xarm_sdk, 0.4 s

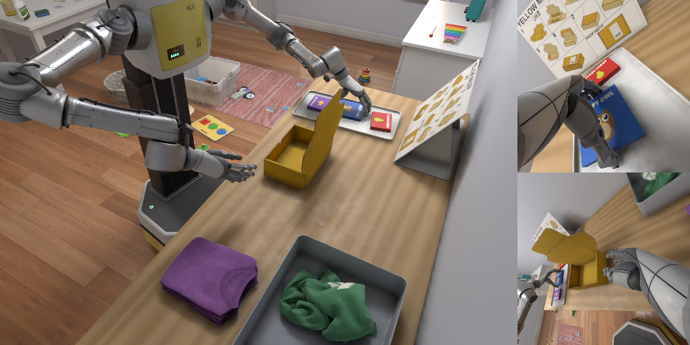R 516 -184 947, -35 90 -26, 84 18 -51, 39, tips 26 88 116, 34 139 119, 6 148 126, -22 140 120. L 562 484 777, 0 0 -100, -95 -31 0, 104, tips 8 19 128, 25 -122 129, 7 -121 131, -11 -121 127. Base. Camera 1130 -756 1633, -48 55 -68, 75 66 0
right.set_servo_cartesian([516.3, -184.1, 947.1, -117.2, -55.2, 44.0])
right.set_gripper_position(321)
right.move_thumb(26.3, 88.0, 115.9)
right.move_index(34.4, 138.7, 119.4)
right.move_middle(5.8, 148.1, 126.1)
right.move_ring(-22.2, 139.6, 120.1)
left.set_servo_cartesian([561.9, 484.2, 777.4, 179.8, -0.1, -71.7])
left.set_gripper_position(850)
left.move_thumb(7.8, 18.8, 127.9)
left.move_index(25.3, -121.8, 129.4)
left.move_middle(6.7, -120.8, 130.6)
left.move_ring(-11.0, -120.6, 127.1)
base.move(0.0, 0.0, 0.0)

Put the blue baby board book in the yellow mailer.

right.set_gripper_position(319)
right.move_thumb(26.4, 88.3, 115.6)
right.move_index(34.2, 137.9, 119.7)
right.move_middle(5.8, 147.5, 126.2)
left.move_thumb(6.9, 24.7, 126.0)
left.move_index(24.7, -116.0, 133.2)
left.move_middle(6.6, -112.9, 134.8)
left.move_ring(-11.0, -116.2, 129.9)
base.move(-0.1, 0.0, 0.0)
